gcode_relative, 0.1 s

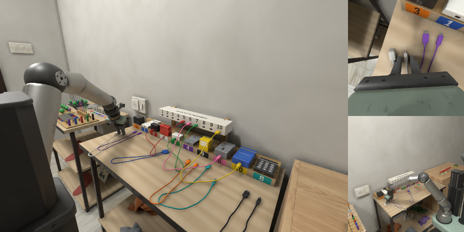R 425 -494 20, 16 -34 -93, -90 -44 1, 23. Base. Camera -393 -30 423, 62 -72 -31, -76 -65 2

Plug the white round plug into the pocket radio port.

G4 P0
